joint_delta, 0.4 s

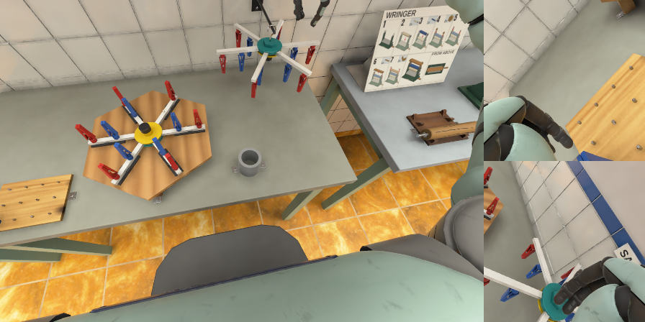R joints 78 69 -47 85 117 -86 24, 580 -264 352, 0 0 -100, 82 57 0, 26, tips 13 20 105, 18 59 105, 3 59 105. L joints -22 71 23 83 107 -58 -11, 339 638 101, 0 0 -100, -100 0 0, 12, tips 12 -22 104, 13 -57 106, 6 -36 62. Torso joints 278. Base. Camera 106 -12 587, 47 -11 -88, -19 -98 2

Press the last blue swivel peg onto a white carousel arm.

R500500500500500500500499t500500500i500500500m500500500 L510492488495490506495501t500500500i499500500m500500500 B500500500
